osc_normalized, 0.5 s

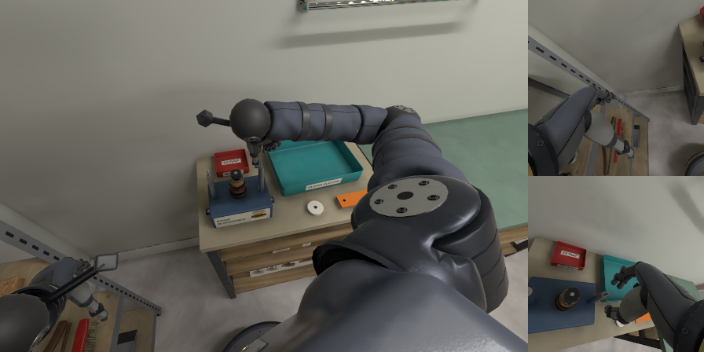R 434 -341 247, 0 0 -100, 54 -84 0, 41, tips 15 19 124, 24 75 125, 6 75 125, -10 40 66, -21 39 59. L 420 120 201, 0 0 -100, -100 0 0, 96, tips 15 12 123, 21 -106 124, 4 -106 125, -13 -107 122, -28 -104 102. Base. Head -43 50. Camera 106 -53 686, 47 -44 -77, -68 -73 0

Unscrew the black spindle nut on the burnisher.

[0.247, 0.297, -0.201, 0.000, -0.013, -0.063, 0.14, 0.000, 0.000, 0.000, 0.000, 0.000, 0.000, 0.000, 0.000, 0.000, 0.000, 0.000, 0.000, 0.000, 0.000, 0.000, 0.000, 0.000, 0.000, 0.000, 0.000, 0.000, -1.00, 0.000, 0.000, 0.000, 0.000, 0.000, 0.000, 0.000, 0.000, 0.000, 0.000, 0.000, 0.000, 0.000, 0.000, 0.000, 0.000, 0.000, 0.000, 0.000, 0.000]
